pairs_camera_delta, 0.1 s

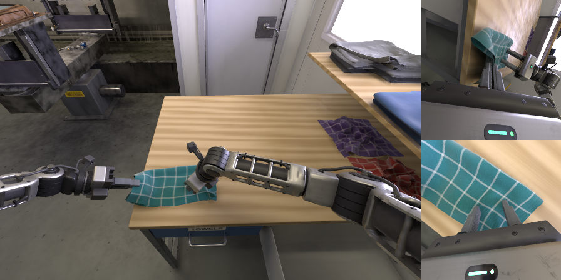R -53 146 612, -34 44 83, 62 -56 55, 48. L -240 141 563, 78 19 59, 57 -58 -57, 2. Base. Head 0 46. Camera 1357, 0 -70 -72

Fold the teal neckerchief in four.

R: position x=+0 y=+1 z=+0 rotation rx=-0.1 ry=+0.0 rz=-0.1 | L: position x=+19 y=-17 z=-14 rotation rx=-0.4 ry=-4.7 rz=+4.6 grip=-2 | base forward=+0 left=+0 turn_left=+0.0
